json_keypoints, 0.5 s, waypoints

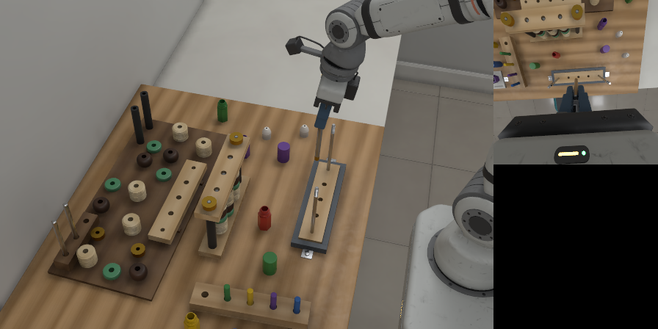R 387 -130 262, 15 1 -99, 2 -100 -1, 9. Base. Camera 274 777 1082, 19 -66 -72, -96 -27 -1
{"arm": {"points": [369.0, -132.1, 380.2, 386.6, -115.8, 261.7, 387.1, -144.8, 261.4]}, "base": [0.0, 0.0, 0.000]}

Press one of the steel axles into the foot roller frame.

{"arm": {"points": [364.8, -134.0, 275.8, 382.2, -122.4, 157.2, 382.5, -142.4, 157.0]}, "base": [-0.1, 0.0, 0.000]}
